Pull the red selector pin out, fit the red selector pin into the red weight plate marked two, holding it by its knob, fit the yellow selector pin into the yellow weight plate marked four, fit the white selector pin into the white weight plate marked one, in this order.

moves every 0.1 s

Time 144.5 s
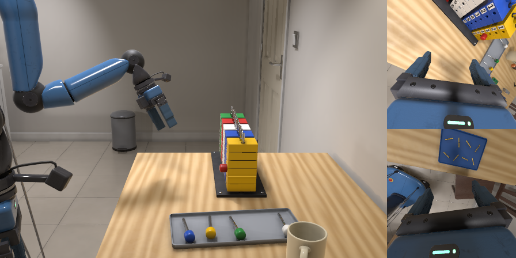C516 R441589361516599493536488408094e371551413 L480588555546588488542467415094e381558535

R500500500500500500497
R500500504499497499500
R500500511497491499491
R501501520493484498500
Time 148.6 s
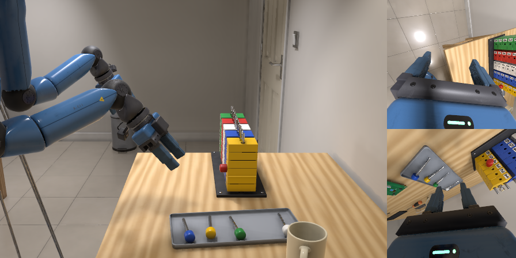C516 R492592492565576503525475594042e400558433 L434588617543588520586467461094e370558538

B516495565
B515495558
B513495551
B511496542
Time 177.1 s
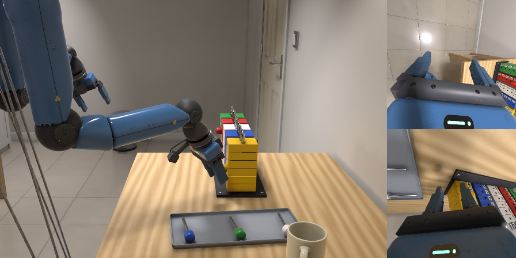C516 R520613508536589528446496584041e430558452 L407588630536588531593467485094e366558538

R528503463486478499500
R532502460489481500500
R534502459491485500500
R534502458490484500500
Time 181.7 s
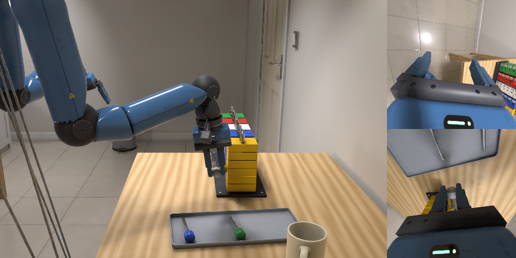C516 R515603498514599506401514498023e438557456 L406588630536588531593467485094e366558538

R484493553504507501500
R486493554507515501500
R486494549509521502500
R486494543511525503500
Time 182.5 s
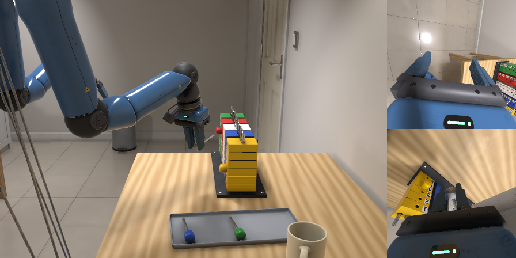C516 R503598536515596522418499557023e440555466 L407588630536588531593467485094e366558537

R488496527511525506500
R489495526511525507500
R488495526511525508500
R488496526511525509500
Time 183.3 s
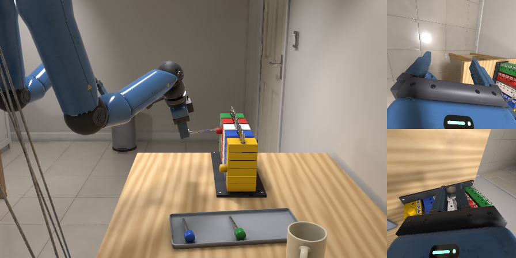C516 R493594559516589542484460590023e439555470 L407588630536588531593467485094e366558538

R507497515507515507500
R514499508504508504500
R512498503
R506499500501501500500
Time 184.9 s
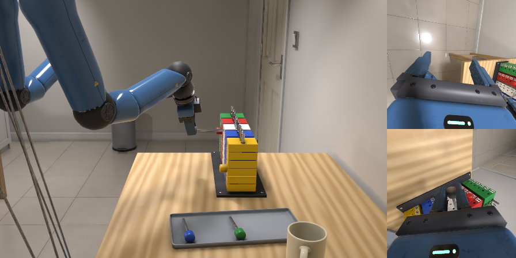C516 R500593564516587546501453588023e443553474 L407588630536588531593467485094e366558538

R505500499
hold
hold
hold
hold
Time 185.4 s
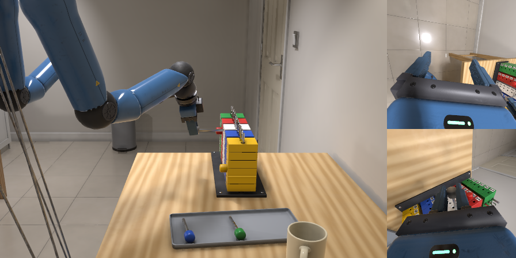C516 R502593564516587546500453588023e444553474 L407588630536588531593467485094e366558538

R510500500
R522499500
R530499499
R534500499
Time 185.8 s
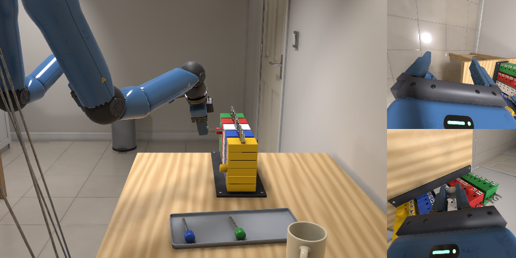C516 R511593564515587547500453588023e448551477 L406588630536588531593467485094e366558537

R532500499
R529499499
R522499499
R516499499
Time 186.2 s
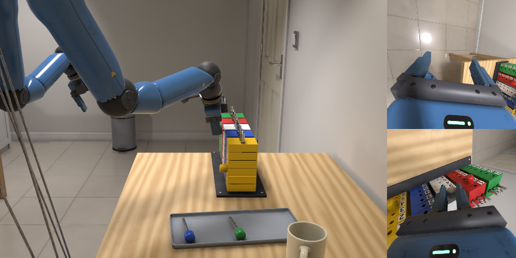C516 R521593564515587547500453588023e455547480 L406588630536588531593467485094e366558537

R509499499
hold
hold
R500499499500500500500
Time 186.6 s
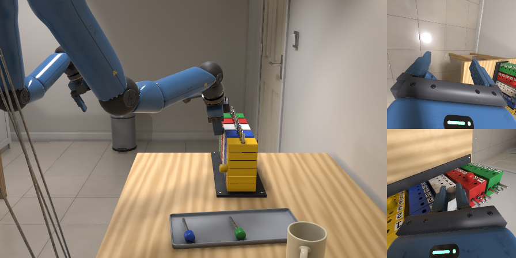C516 R522593564515587547500453588023e457546481 L406588630536588531593467485094e366558538

hold
hold
hold
hold
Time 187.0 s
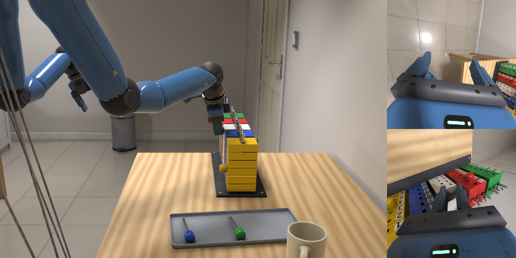C516 R522593564514587547500453588023e457546480 L407588630536588531593467485094e366558538

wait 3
R500499500500500500510
R500499500500500500509
hold
hold
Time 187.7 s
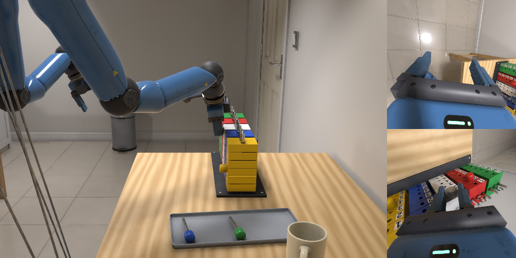C516 R522593564514587547500453588033e457546481 L407588630536588531593467485094e366558538

hold
hold
R498500499500500500503
R491498498500501499500
R482496498500502498516
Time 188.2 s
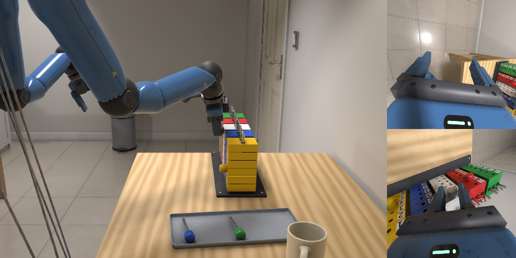C516 R521593564515587547500453588032e455547480 L407588630536588531593467485094e366558538

R472493497499503495500
R466490497499504492528
R471491498499506489500
R480492500499507487513
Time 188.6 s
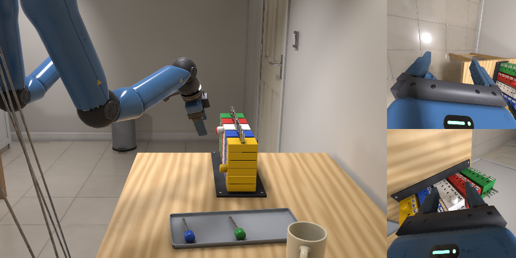C516 R508589563529585544501454589063e443553474 L406588630536588531593467485094e366558538

R486493501500508486500
R490494501500508486512
R490494501500507486500
R490494501501507487506
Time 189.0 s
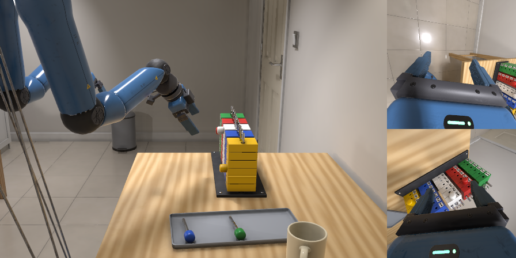C516 R502586563551577539501454589088e436555470 L407588630536588531593467485094e366558538

R492495501501505489500
R495496501500503492500
R498498500
hold
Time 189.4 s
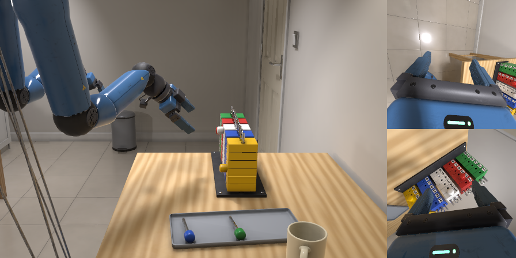C516 R500584563562570536501453588094e433556469 L406588630536588531593467485094e366558538

hold
hold
R500499500
hold
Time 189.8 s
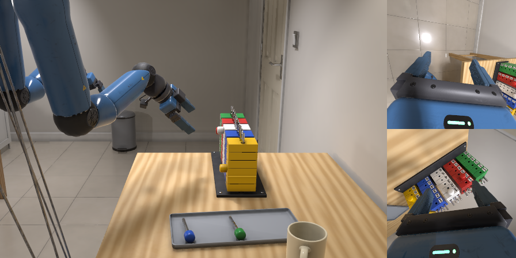C516 R500585563562570536501453589094e433556469 L407588630536588531593467485094e366558538

hold
hold
hold
hold
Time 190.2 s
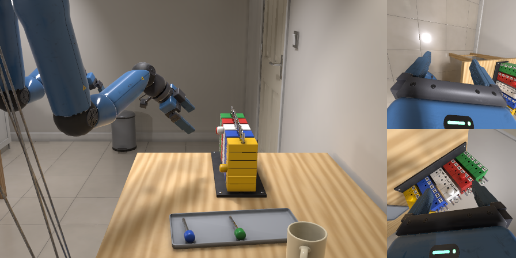C516 R500584563562570536501453589094e433556469 L407588630536588531593467485094e366558538

hold
hold
hold
hold
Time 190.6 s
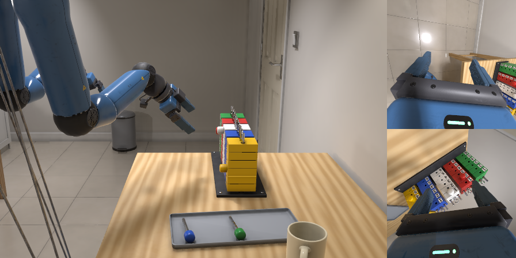C516 R500584563562570536501453588094e433556469 L407588630536588531593467485094e366558538

done
